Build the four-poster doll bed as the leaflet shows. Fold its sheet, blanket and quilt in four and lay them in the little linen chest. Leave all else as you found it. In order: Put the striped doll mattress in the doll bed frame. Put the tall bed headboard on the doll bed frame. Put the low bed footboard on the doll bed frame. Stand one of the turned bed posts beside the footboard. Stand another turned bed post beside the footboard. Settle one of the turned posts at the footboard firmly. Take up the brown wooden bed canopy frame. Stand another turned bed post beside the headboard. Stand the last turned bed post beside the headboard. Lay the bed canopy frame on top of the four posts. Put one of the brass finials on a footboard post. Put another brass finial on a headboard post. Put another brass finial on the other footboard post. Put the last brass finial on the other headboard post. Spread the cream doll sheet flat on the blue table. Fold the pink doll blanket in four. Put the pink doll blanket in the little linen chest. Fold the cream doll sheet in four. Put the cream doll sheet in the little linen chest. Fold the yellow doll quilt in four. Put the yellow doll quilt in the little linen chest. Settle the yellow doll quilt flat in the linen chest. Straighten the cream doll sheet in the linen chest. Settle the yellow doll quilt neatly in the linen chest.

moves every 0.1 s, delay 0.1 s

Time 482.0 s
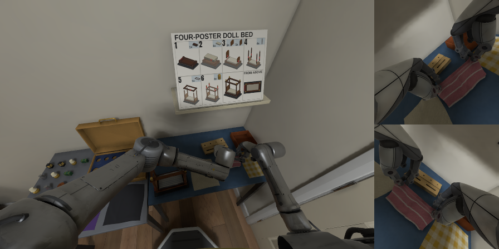C546 R584680355494600498468500595000t518548631i525561635m507558634r489546560e596644247 L551680351506600499495499400000t519450631i525437635m506441633r489453560e461604313 E496545

R499489506t501513494 L498490506t500489495
R499490506t501513494 L498491505500499500500t500489495
R499492505t501513494 L498492504t500489495e501493504
R499493504500501500500t501513494 L498493504t500489495
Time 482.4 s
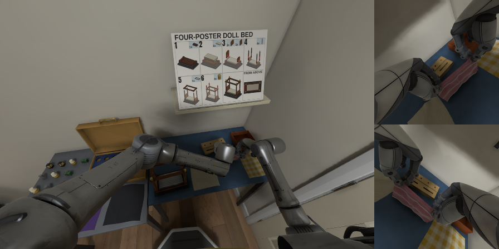C546 R584676358494600497469500595000t518548631i525561635m507558634r489546560e596643251 L551676353506600499496499400000t519450631i525437635m506441633r489453560e461602314 E496545

Rt501513494 L498495502t500489495
Rt501514494 Lt500489495
Rt501514494 Lt500489495
Rt501514494 Lt500489495
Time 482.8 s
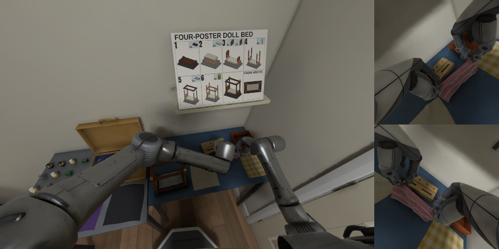C546 R584675358494600497470501595000t518548631i525561635m507558634r489546560e596643251 L551675354506600499496499400000t519450631i525437635m506441633r489453560e460601315 E496545

Rt501514494 Lt500489495
Rt501513494 Lt500489495
Rt501513494 Lt500489495
Rt501514494 Lt500489495
Rt501514494 Lt500489495
Rt501513494 Lt500489495
R500501498501500500500t501513494 L499501498501499500500t500489495
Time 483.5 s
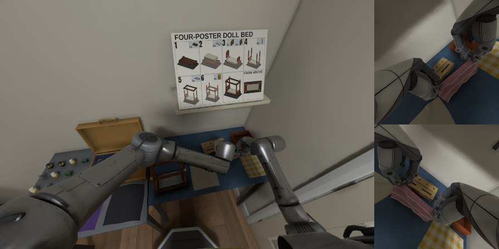C546 R584675358494600497470501595000t518548631i525561635m507558634r489546560e596643251 L551675354506600499496499400000t519450631i525437635m506441633r489453560e460601315 E496545

R501503497t501514494 L499503497t500489495
R501504496501500500500t501514494 L500505495502499500500t500489495
R501504496502501500500t501513494 L500505495t500489495
R501505495t501513494 L500505494502499500500t500489495
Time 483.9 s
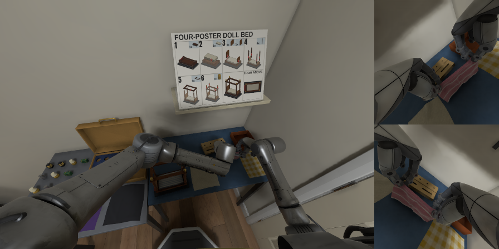C546 R584676358493600499470499595000t518548631i525561635m507558634r489546560e596644249 L551677353506600501497501400000t519450631i525437635m506441633r489453560e461602314 E496545

R501505494502501500500t501514494 L500504494502499500500t500489495
R501503494502500500500t501514494 L500504493502499500500t500489495
R501502493502500500500t501513494 L500502493502500500500t500489495
R501502492t501513494 L500502491502500500500t500489495
